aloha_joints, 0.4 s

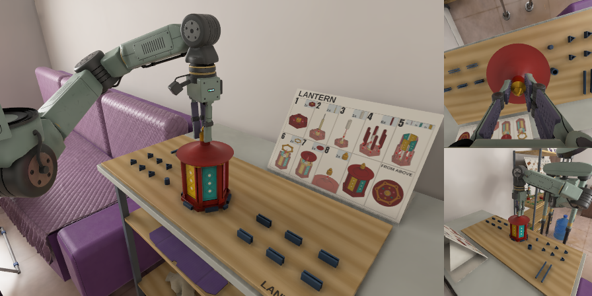R joints -38 109 65 109 63 106 120, 607 -152 216, 0 -1 -100, 32 95 -1, 25. Torso joints 579. Base. Camera 147 -607 480, 69 59 -43, 65 -76 0
[-0.656, 1.900, 1.137, 1.895, 1.099, 1.843, 2.091, 0.21, 0.579, 0.000, 0.000, 0.000]

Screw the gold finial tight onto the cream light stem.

[-0.625, 1.850, 1.108, 1.890, 1.132, 1.897, 2.798, 0.12, 0.579, 0.000, 0.000, 0.000]
